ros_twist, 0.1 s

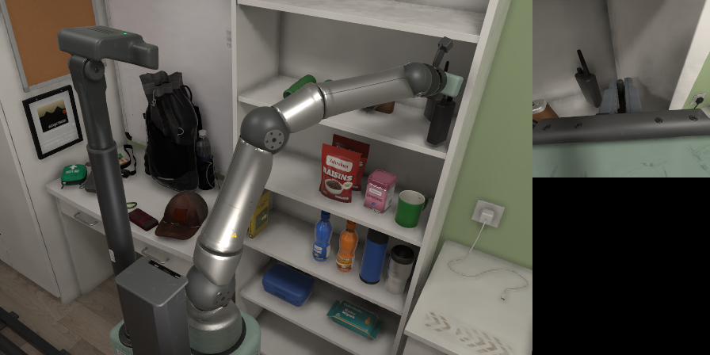R 671 -314 768, 94 -25 -24, -26 -97 0, 9. Base. Camera -522 -487 1162, 72 44 -54, 54 -84 3

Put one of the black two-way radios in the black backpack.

twist: {linear: {x: 0.000, y: 0.000, z: 0.000}, angular: {x: 0.00, y: 0.00, z: 0.00}}
gripper: {position: 0.000}
cmd_vel: {linear: {x: 0.000, y: 0.000}, angular: {z: 0.00}}
